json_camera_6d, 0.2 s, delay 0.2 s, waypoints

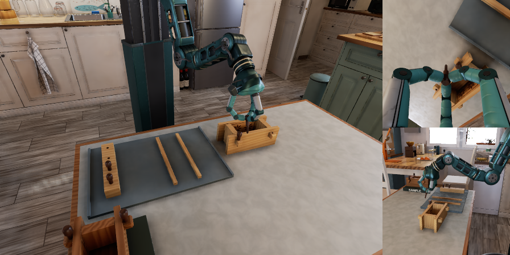R 181 -23 698, 10 92 37, -37 -31 87, 12, tips 0 -14 135, 12 7 136, -12 7 136. Base. Camera 534, 2 -82 -57
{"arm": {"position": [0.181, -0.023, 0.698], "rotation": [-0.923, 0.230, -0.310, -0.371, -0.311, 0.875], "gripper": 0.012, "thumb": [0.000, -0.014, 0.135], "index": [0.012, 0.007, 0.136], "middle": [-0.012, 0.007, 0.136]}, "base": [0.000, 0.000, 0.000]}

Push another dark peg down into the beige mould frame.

{"arm": {"position": [0.271, -0.044, 0.732], "rotation": [-0.831, 0.313, -0.460, -0.556, -0.419, 0.718], "gripper": 0.000, "thumb": [0.000, 0.002, 0.123], "index": [-0.011, -0.006, 0.115], "middle": [0.010, -0.006, 0.115]}, "base": [0.000, 0.000, 0.000]}
